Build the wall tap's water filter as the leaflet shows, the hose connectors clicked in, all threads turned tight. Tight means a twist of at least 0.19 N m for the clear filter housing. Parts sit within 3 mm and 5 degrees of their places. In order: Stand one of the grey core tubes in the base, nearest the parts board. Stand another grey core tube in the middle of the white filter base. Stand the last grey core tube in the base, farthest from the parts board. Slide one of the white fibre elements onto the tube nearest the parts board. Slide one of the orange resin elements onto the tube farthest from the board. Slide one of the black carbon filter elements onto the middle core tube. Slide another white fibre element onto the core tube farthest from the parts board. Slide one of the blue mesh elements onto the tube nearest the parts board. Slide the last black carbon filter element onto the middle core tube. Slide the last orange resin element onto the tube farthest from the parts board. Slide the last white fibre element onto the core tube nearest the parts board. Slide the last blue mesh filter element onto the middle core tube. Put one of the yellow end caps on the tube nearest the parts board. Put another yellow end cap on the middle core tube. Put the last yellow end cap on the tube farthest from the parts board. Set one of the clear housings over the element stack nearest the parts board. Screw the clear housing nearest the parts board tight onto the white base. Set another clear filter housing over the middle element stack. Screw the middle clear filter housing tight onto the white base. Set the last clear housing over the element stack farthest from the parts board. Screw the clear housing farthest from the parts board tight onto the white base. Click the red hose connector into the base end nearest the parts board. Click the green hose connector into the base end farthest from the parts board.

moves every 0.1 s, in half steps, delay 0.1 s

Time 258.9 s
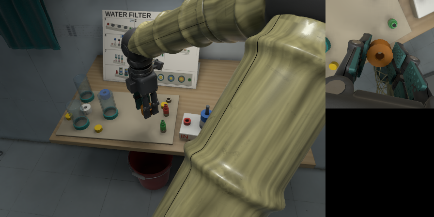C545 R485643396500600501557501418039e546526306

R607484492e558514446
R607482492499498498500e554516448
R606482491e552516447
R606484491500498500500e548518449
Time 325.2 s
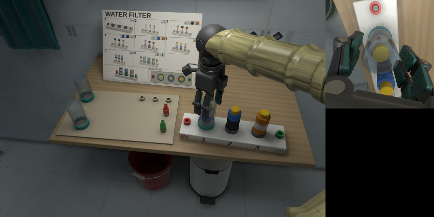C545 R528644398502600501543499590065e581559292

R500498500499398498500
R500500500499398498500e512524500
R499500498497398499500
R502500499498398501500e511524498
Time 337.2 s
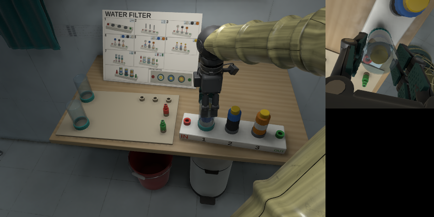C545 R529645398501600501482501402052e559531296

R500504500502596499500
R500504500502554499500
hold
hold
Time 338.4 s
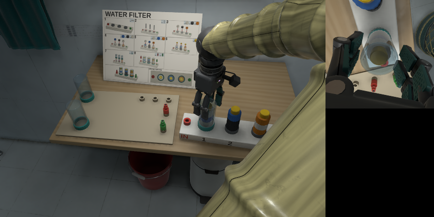C545 R529645398502600500448502415065e557529297

R501498502498400501500e550548489
R501500502500400500500
R498500501500398500500e539542491
R497498499498396501500
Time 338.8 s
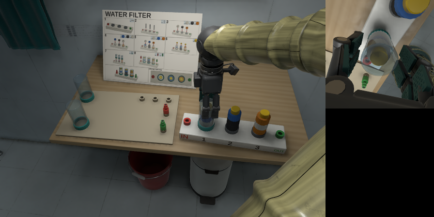C545 R529646398502600501522500403065e567539294

R500500500498398501500e534540494
R501500502500400500500e532540494
R500500500499398498500e528538496
R499498498497398499500
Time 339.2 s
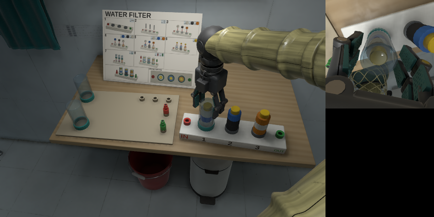C545 R529646398502600501585499447065e574548293

R499498498498398501500e521532496
R500500500498398501500e521536496
R500500500499398498500e519534500
R500500500499398498500
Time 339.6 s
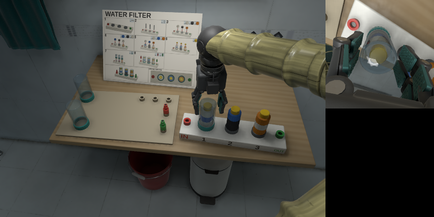C545 R529645398502600501597498523065e578555293

R497500499498398501500e517528496
R499500498497398499500
R502500499497398499500e513528498
R500500500498398501500
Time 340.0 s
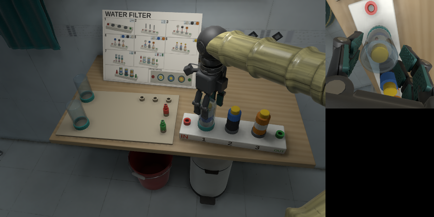C545 R529645398502600501553498585065e581561292

R500500500498398501500e513526498
R499498498499398498500
R499500498499398498500e511524498
R500498500498396501500
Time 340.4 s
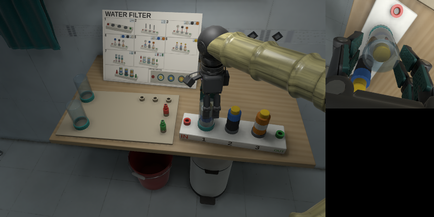C545 R529646398502600501477500597065e584566292

R502502499498398501500e511524498
R500500500497398499500
R500500500497398499500e507520503
R500498500497398499500
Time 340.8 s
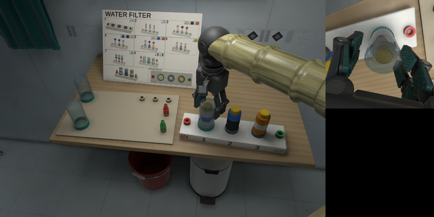C545 R529646398502600500415501553065e585570292

R500500500498398501500e508518497
R500500500500428500500
R500500500500470500500
hold
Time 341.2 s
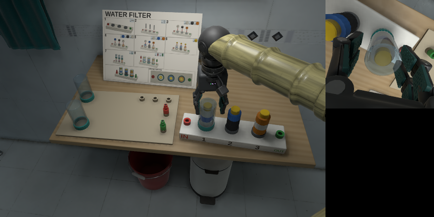C545 R529646398502600501400502494065e586573292

R500498500500500500483
hold
hold
hold
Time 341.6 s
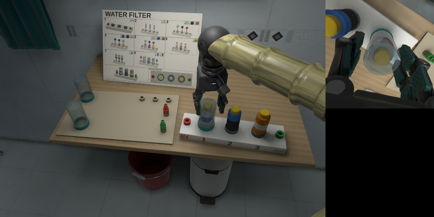C545 R528645398501600501400501493053e586573292

hold
hold
R509504499501516497495
R509506499501536497500e500500500
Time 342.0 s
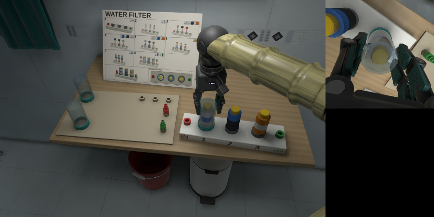C545 R528645398501600501400501494053e586572292

R509506499501566497500e499496498
R509506499501592497500e496488498
R509506499502604499500e494482499
R509506499502604499500e495480496
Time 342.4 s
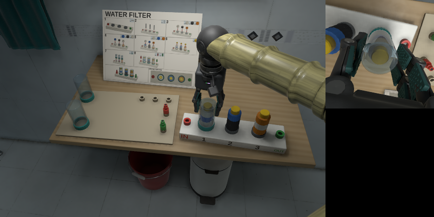C545 R528645398501600500412500547053e585570292

R509506499502604496500e493480497
R509506499502604496500e493480497
R507506500502604499500e493480497
R506506498502604499500
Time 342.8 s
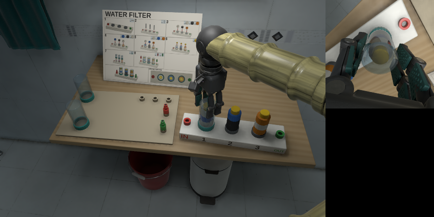C545 R528645398501600500470500595053e583566292

R506506498503604498500e492478498
R506506498503606498500
R506506498503606498500e488476500
R506506498502606496500
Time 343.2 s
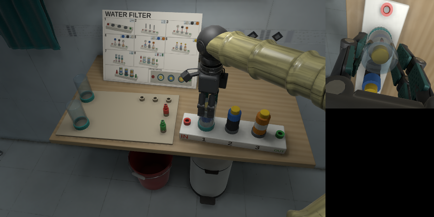C545 R528646398500600500537500593053e582562293

R504504499502604496500e487474499
R504504499502604496500
R504504499502604496500e482468502
R504504499502606496500
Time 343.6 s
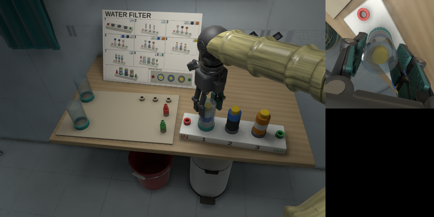C545 R528646398500600500596500530053e578555293

R504504499501604494500e479466504
R503504501499604496500
R503504501499602496500e474462507
R503504501499604496500
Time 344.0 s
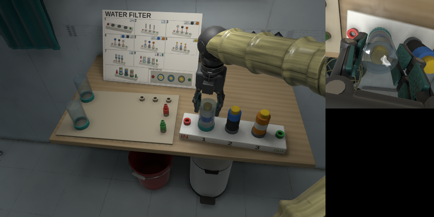C545 R529646398500600501589500454053e574548293

R503504501501604497500e468460509
R502504499501604497500
R502504499501604497500e463460510
R500506500499604498500
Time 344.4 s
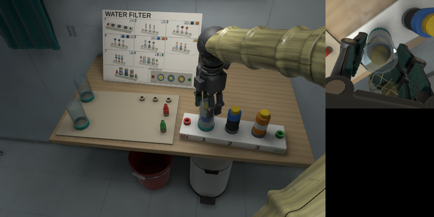C545 R529646398501600501530501405053e567539294

R500506500499604498500e458458513
R500506500499596498500
R500504500499560498500
R500504500499524498500
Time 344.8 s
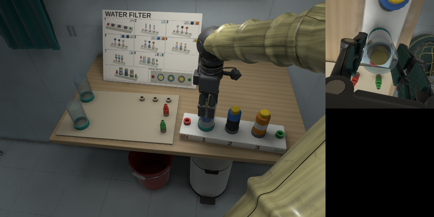C545 R529646398501600501461501408053e559531296

hold
hold
R500506500500536500500e486490504
R500506500500564500500
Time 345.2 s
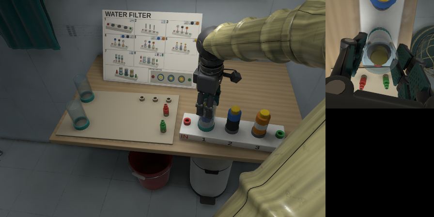C545 R529645398501600501454501411053e557530296

R500506500500546500500e478482507
R499504498499524498500
hold
hold
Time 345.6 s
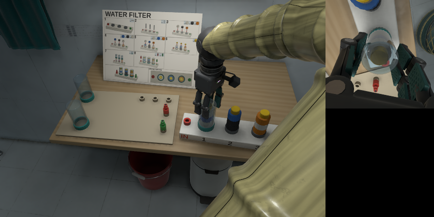C545 R529646398502600501433502426052e554527297

R500504500500504500512
hold
hold
hold
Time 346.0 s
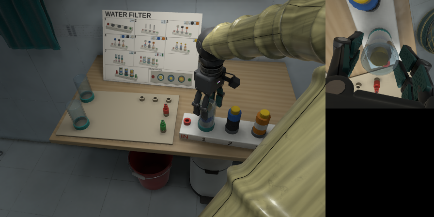C545 R529646398502600500432501427064e554527298

R497494499500500500508
R496474501500496500500e502494489
R488452500500492500500e501488480
R468436502500484500500e492482481
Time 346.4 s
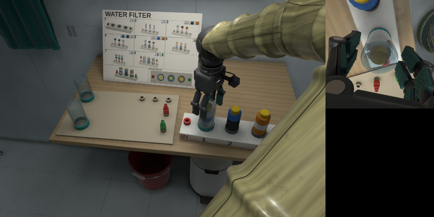C545 R529642398502600500433501426072e554526295

R446434504500476500500e482480490
R419450507500472500500e474480507
R401470509500470500500e469486522
R394490509500468500500e465492535
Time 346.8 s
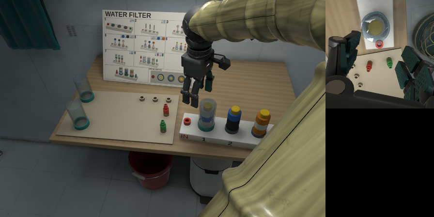C545 R514630399502600501448502415072e549522296

R394500509498468501500e466498539
R393504508498468501500e463500543
R394504509500468500500e463500543
R394504509501468502500e462502544
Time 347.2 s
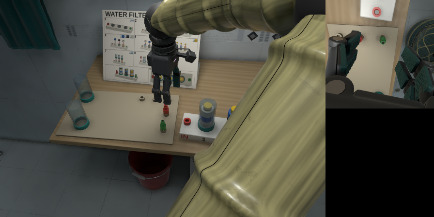C545 R491630401502600500471501404072e540521306

R392504510499468503500e457504544
R394502509501468502500e456506546
R392502510500466500500e454508547
R394504509500468500500e452510548
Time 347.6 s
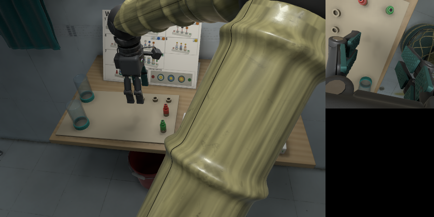C545 R467631403502600501495501400072e529522316

R393506508499468503500e450512547
R393504508499468503500e447514547
R394502509500468500500e445516548
R394504509500468500500e442518547
